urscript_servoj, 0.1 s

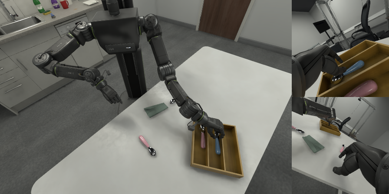R joints 78 42 -94 120 45 -41 58, 467 3 123, 2 29 -96, 75 62 20, 21, tips 12 17 104, 13 63 106, 5 37 62, -8 33 56, -18 33 50. L joints 46 13 9 49 -46 -59 75, 679 500 61, 32 29 -90, -22 -90 -37, 7, tips 13 -26 105, 13 -54 105, 6 -38 57, -8 -33 51, -19 -34 46. Torso joints 652. Camera 951 217 714, -64 -8 -76, 0 100 -10
servoj([1.3618, 0.7375, -1.6460, 2.0887, 0.7858, -0.7149, 1.0057]) # right
rq_move(190) # right
set_thumb([0.012, 0.017, 0.104]) # right
set_index([0.013, 0.063, 0.106]) # right
set_middle([0.005, 0.037, 0.062]) # right
set_ring([-0.008, 0.033, 0.056]) # right
set_little([-0.018, 0.033, 0.050]) # right
servoj([0.8058, 0.2356, 0.1500, 0.8585, -0.8030, -1.0233, 1.3099]) # left
rq_move(233) # left
set_thumb([0.013, -0.026, 0.105]) # left
set_index([0.013, -0.054, 0.105]) # left
set_middle([0.006, -0.038, 0.057]) # left
set_ring([-0.008, -0.033, 0.051]) # left
set_little([-0.019, -0.034, 0.046]) # left
set_torso([0.652])

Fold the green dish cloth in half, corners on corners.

set_thumb([0.012, 0.016, 0.104]) # right
set_little([-0.017, 0.033, 0.050]) # right
servoj([0.8037, 0.2343, 0.1508, 0.8708, -0.8009, -1.0314, 1.3024]) # left
set_thumb([0.013, -0.027, 0.105]) # left
set_index([0.013, -0.053, 0.105]) # left
set_middle([0.006, -0.037, 0.059]) # left
set_ring([-0.008, -0.034, 0.054]) # left
set_little([-0.018, -0.034, 0.048]) # left
